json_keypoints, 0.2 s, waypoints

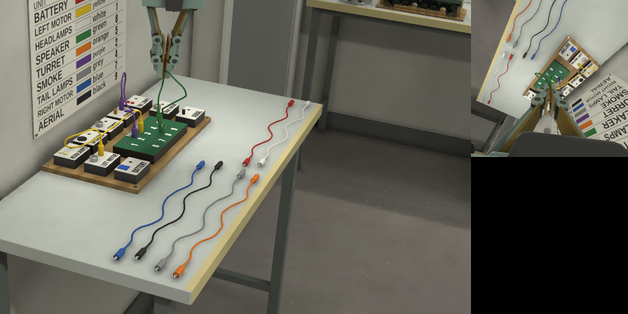R 932 -245 1011, 16 -22 -96, 86 50 2, 2. Camera 309 1178 1577, 27 -86 -44, -94 -34 8
{"arm": {"points": [912.8, -218.1, 1126.1, 922.0, -250.4, 1010.4, 941.1, -239.3, 1010.9]}}

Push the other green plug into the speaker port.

{"arm": {"points": [879.3, -255.4, 1118.1, 881.9, -290.1, 1002.9, 900.6, -283.1, 1002.9]}}
